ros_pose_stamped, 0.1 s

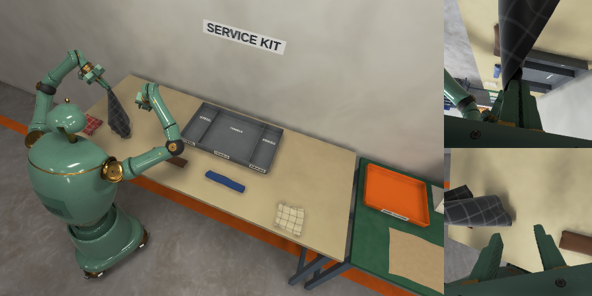R 491 -192 297, 21 45 -87, 33 -87 -37, 42. L 505 36 345, 1 -70 -71, 100 -2 3, 2. Base. Camera -357 -900 1287, 60 17 -78, 35 -93 7
right_pose: {position: {x: 0.4910, y: -0.1924, z: 0.2975}, orientation: {x: -0.957, y: -0.139, z: -0.141, w: 0.212}}
right_gripper: {position: 0.0419}
left_pose: {position: {x: 0.5050, y: 0.0358, z: 0.3450}, orientation: {x: 0.666, y: 0.642, z: -0.261, w: 0.277}}
left_gripper: {position: 0.0019}
base: {forward: 0.0000, left: 0.0000, turn_left: 0.000}

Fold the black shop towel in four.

right_pose: {position: {x: 0.4912, y: -0.1920, z: 0.2978}, orientation: {x: -0.957, y: -0.142, z: -0.138, w: 0.212}}
left_pose: {position: {x: 0.5047, y: 0.0363, z: 0.3453}, orientation: {x: 0.665, y: 0.643, z: -0.259, w: 0.278}}
left_gripper: {position: 0.0000}
base: {forward: -0.0001, left: -0.0001, turn_left: -0.001}
